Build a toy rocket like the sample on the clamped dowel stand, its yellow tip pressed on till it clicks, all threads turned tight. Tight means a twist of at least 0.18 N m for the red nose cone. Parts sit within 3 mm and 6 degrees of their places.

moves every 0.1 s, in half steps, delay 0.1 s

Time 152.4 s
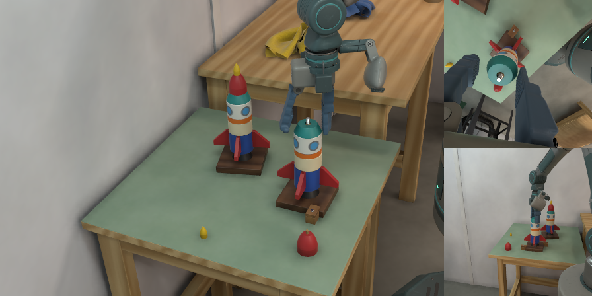C532 R538661522502600499600498497068e616547543

R508516455500490500500
R505526439500478500495
R495540420499460502500
R484552407501446503488
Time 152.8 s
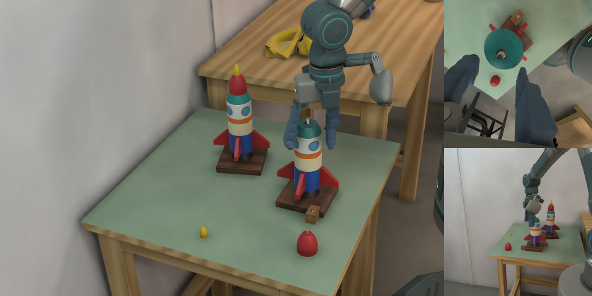C532 R539665511502600499600498508068e614548539

R476562405501440503500
R472566408498438504500
R471564419496448503500
R475558432497460501500
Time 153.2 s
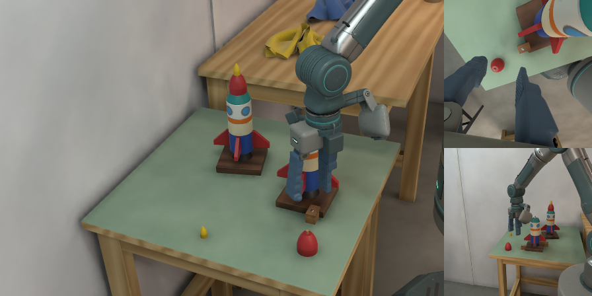C532 R533679491501600501587499549056e603556527

R484540458499476502500
R494520481
R499502497496498503500
hold
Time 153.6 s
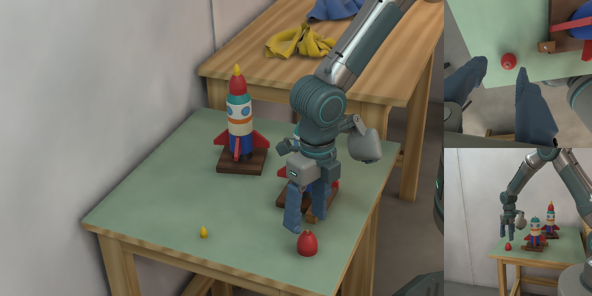C532 R530687483500600501579499561056e596563520

hold
R502498501
R502500501
R502508501
R502520501
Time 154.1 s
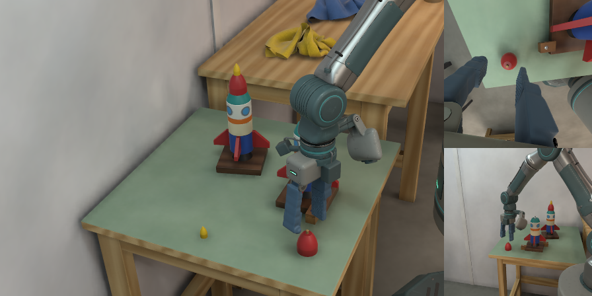C532 R530687483500600499579500562056e595563520

R503534499
R503544499
R502550501
R504550502
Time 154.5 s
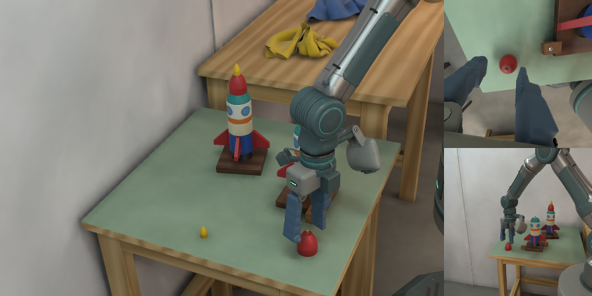C532 R530694483500600499579500562056e592566518

R502538501
R500526500502500501488
R498512499
R499506497
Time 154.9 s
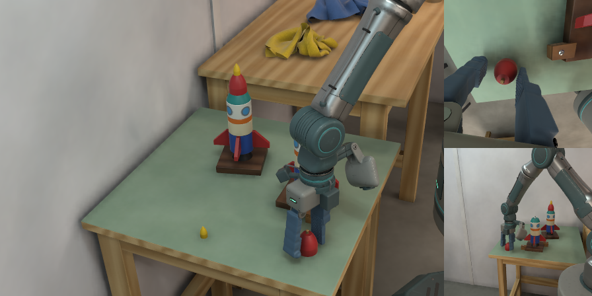C532 R530703483500600500579500562055e588570516

hold
hold
R502496501500500500488
hold
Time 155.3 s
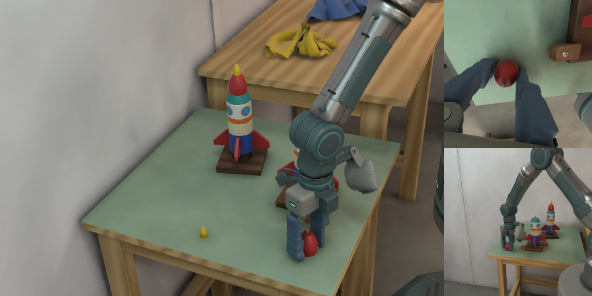C532 R530704483500600500579500562044e588571515

hold
hold
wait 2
R501466503
R502432505
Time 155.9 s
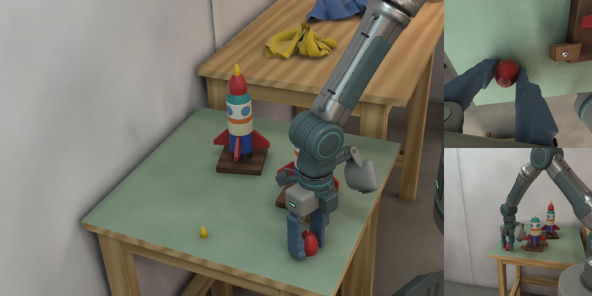C532 R530704483500600501579500562040e588571515

R501398514497492501500
R501382523500484500500
R499374536500478500500
R500378543501470498500
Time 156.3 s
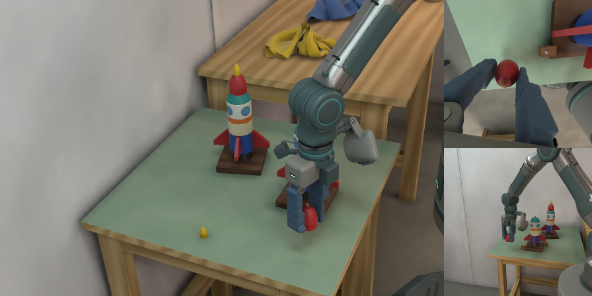C532 R529686485499600500575501566040e596562522

R502384556501466498500
R504390565501464498500
R507400581500464500500
R509414593500466500500
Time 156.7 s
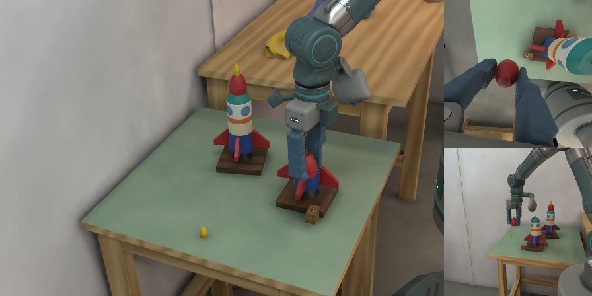C532 R529662496500600499558501581040e606553531

R512436601502472501500
R513458602503478499500
R514482592503486499500
R513500573
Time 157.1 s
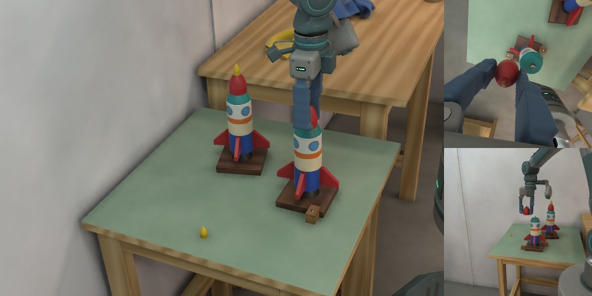C532 R531648516500600499540501592040e616547541

R509508543
R505508521
hold
hold
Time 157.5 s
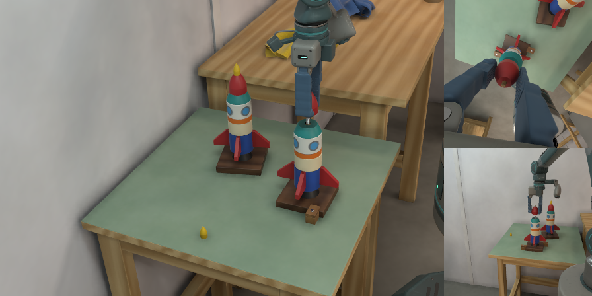C532 R532649527500600500537500593040e618546544

hold
R503504499
R505510498
R505514498
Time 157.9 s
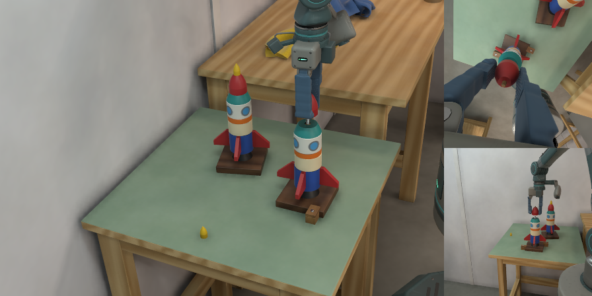C532 R532650527500600500537500593040e618546544

R503512499
R502512501
R504512502
R502514501
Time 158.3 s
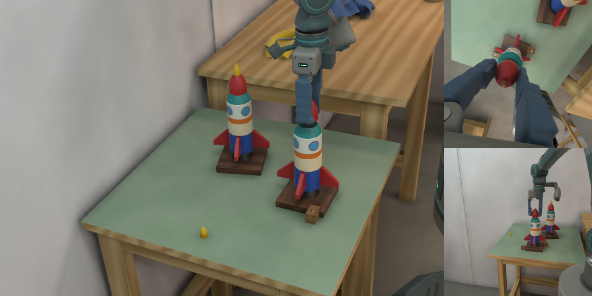C532 R532652526500600500537500593040e617547544

R502510501
R503504499
hold
hold
R506502497500526500500
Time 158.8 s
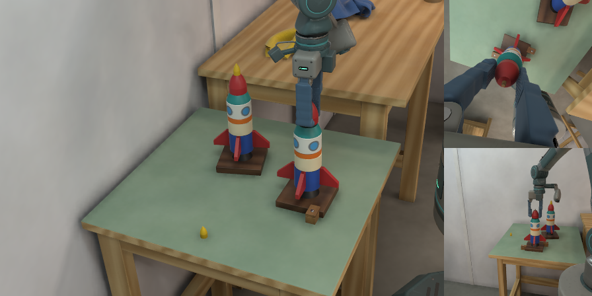C532 R532654527500600500537500593040e616547544

R510500494500558500500
R513498489500588500500
R513498484500608500500
R510498481500620500500
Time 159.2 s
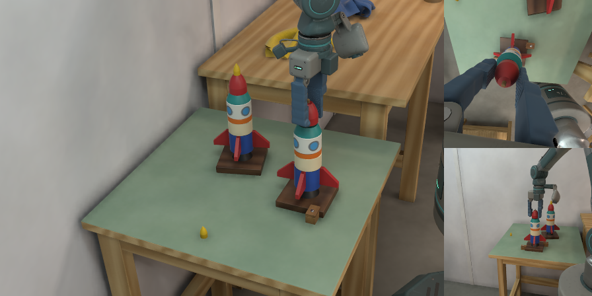C532 R534654525500600500568500573040e617547544

R507498479498622499500
R502498479498622499500
R498498478497622501500
R492498480499622502500
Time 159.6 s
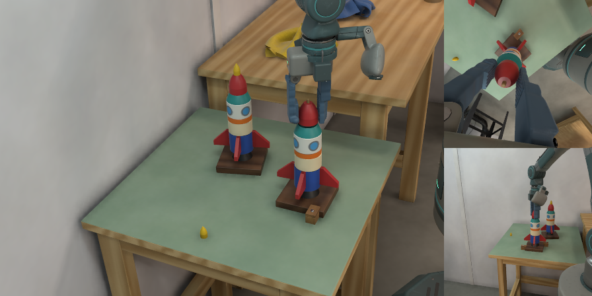C532 R535654522500600501600500495040e618547542

R489498483499620502500
R487498486499620502500
R483498489499620502500
R480498494499622502500
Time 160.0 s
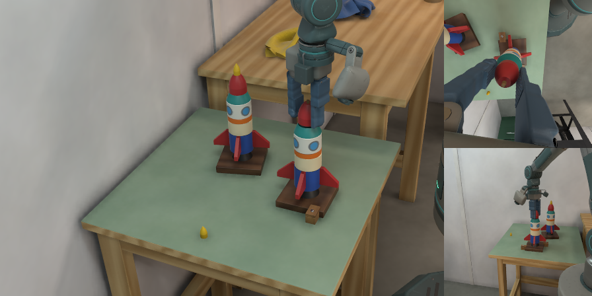C532 R533654518501600501560500420040e615548541

R480498499501622503500
R482498504501620503500
R482498508501620503500
R484498512501620503500
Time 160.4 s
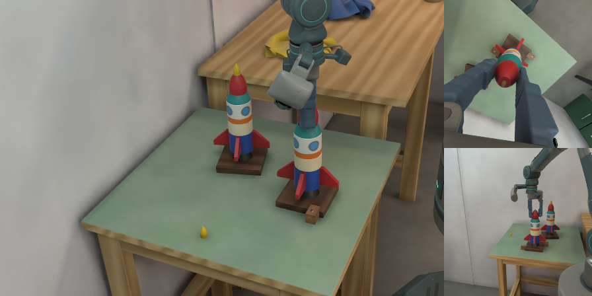C532 R529654517501600500476500403040e611549540

R487498516503620504500
R492498519504620502500
R496498520502622501500
R502498522502622501500
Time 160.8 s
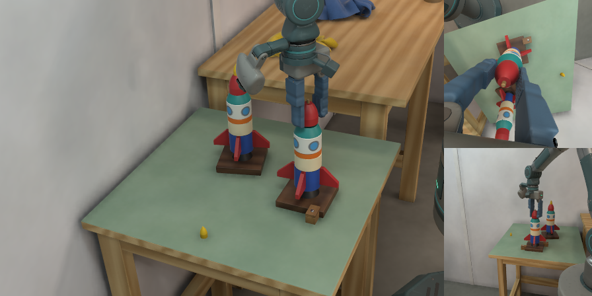C532 R526654520500600499410500456040e610550541

R507498522503620499500
R512498520503620499500
R515498519503618499500
R516498513501602498500
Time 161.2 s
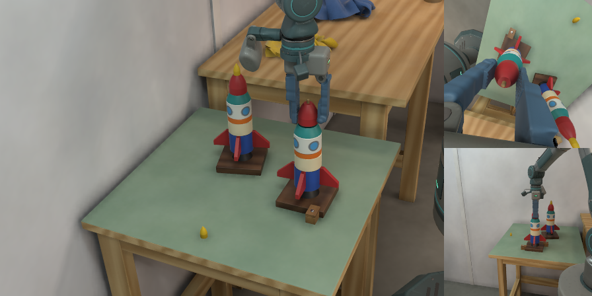C532 R526654524499600499409500541040e611549543

R515498510501578498500
R511498506501544498500
R506498501501516498500
hold
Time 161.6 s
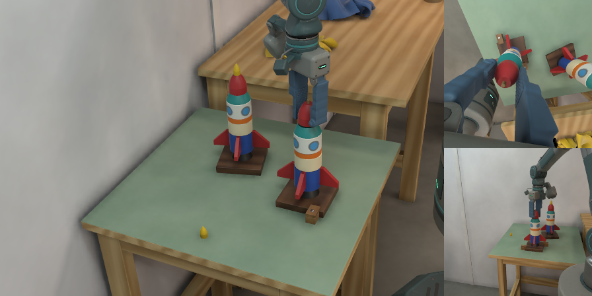C532 R528654526499600500446500584040e613548543

hold
R504498500500500500511
hold
hold
hold
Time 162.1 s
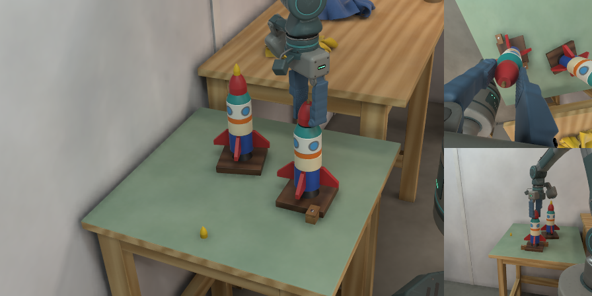C532 R528654526500600500448500585042e612548543

R503498499500494500500
R498498499500472500500
R493498496500444500500
R488498489498412499500
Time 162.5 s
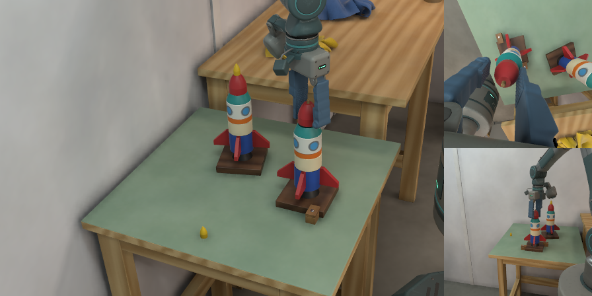C532 R527654526500600500442500581051e612549543

R488498484498390499500
R492496480500380500500
R498496478499378502500
R503496477499378502500
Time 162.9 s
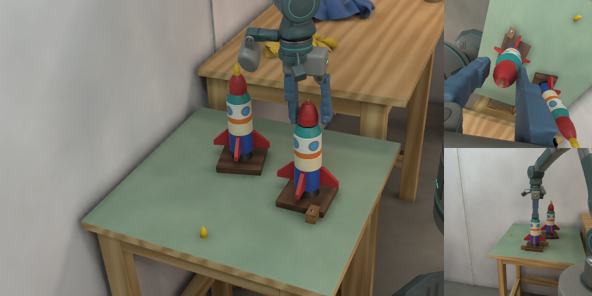C532 R525654523501600500402501521051e609550542

R507498479500380500500
R513496480498380499500
R517498482498380499500
R520496488497380501500
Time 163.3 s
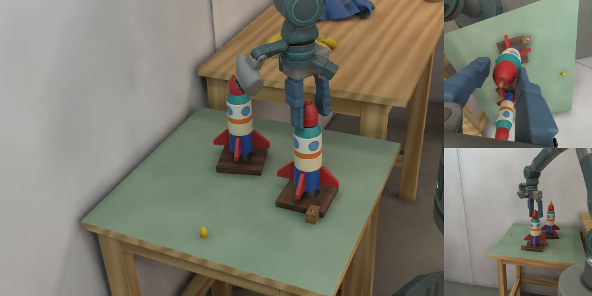C532 R526654518501600501421501438051e609550540

R524496490497378501500
R525496495498378499500
R527498501500380500500
R526498507500380500500
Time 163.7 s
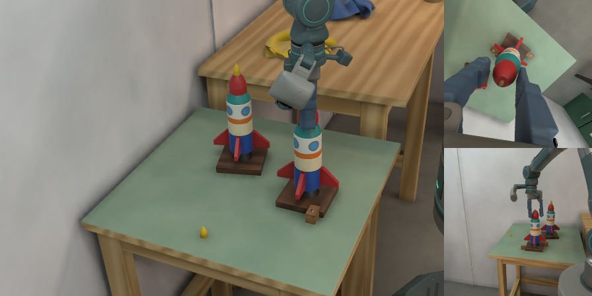C532 R530654516500600500498500400051e613549540

R526496511498380499500
R521496516498380499500
R518498521500380500500
R513496523500378500500
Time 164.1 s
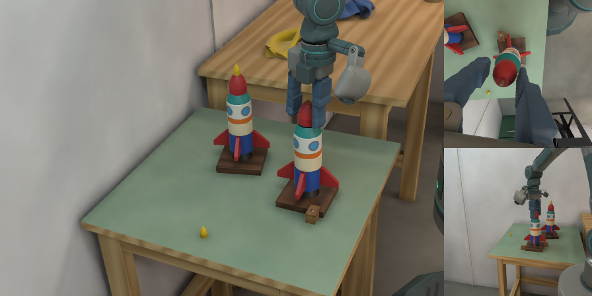C532 R534654518500600500575500434051e617547542

R510496524501378498500
R503496524501380498500
R498498524500380500500
R492498523500378500500
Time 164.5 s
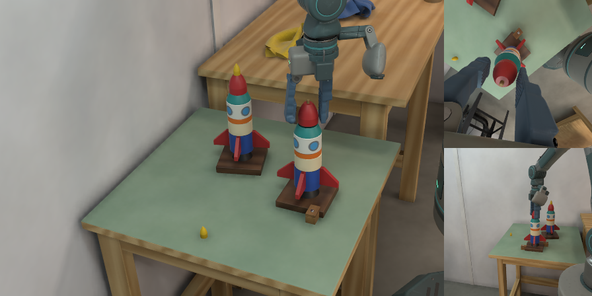C532 R536654523500600500599500516051e618546543

R489498521500382500500
R486496513500398500500
R488496505500422500481
R495496502501456503500
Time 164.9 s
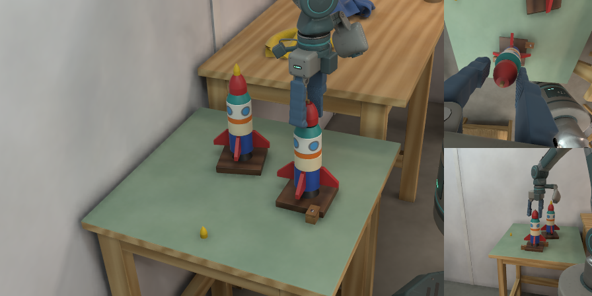C532 R533654527501600499555500584051e617547544

R499498502501484503500
hold
R503498499500506500500
R505498498500528500500
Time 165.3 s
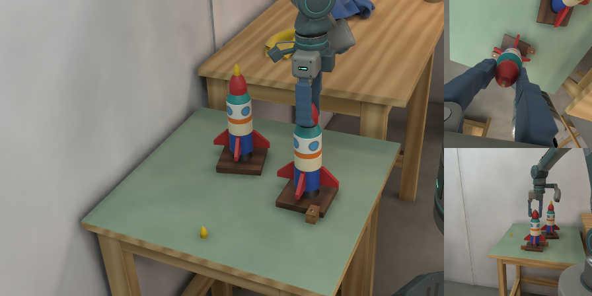C532 R532654527500600500537500593040e616547544

R509498496500556500500
R514498491500586500500
R514498487500608500500
R514498482500620500500
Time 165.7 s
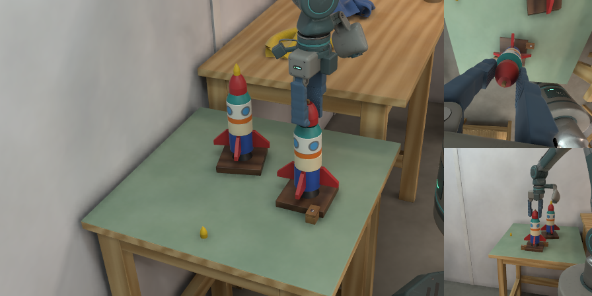C532 R534654526500600500568500573040e617547544

R510498481500622500500
R504498480499620502500
R500498479497620501500
R496498482497620501500
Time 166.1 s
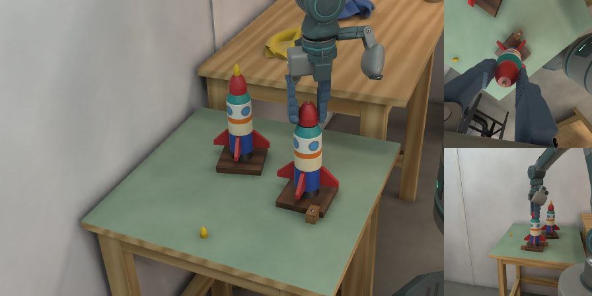C532 R535654522500600501600500495040e618547542

R492498482499620502500
R488498484499622502500
R486498488499622502500
R483498493501620503500
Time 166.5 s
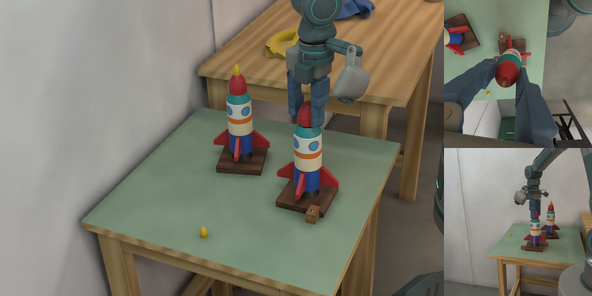C532 R533654518501600501560500420040e615548541

R481498497501620503500
R481498501501620503500
R483498507501620503500
R484498512503620504500
